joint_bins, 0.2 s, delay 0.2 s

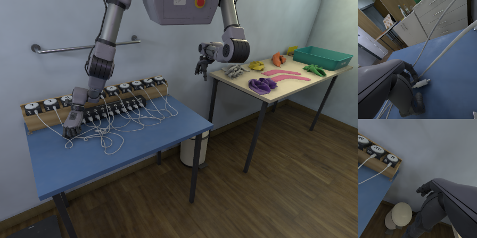R joints -52 -8 136 0 -47 -8, 191 -250 205, 0 0 -100, 100 0 0, 96, tips 15 -12 123, 26 105 124, 5 106 125, -16 106 122, -40 102 103. L joints -23 23 69 4 -77 147, 83 542 -3, 1 -1 -100, 83 -56 2, 14, tips 16 -26 108, 23 -66 109, 5 -44 74, -11 -40 66, -27 -38 60. Torso joints 641. Base. Camera -948 399 695, 77 -34 -54, -38 -92 4

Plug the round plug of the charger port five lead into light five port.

128 129 128 128 128 129 255 128 128 128 128 128 128 128 128 128 128 128 128 128 128 128 128 132 128 138 128 126 48 128 127 128 128 128 128 128 128 128 128 128 128 128 128 128 128 128 128 128
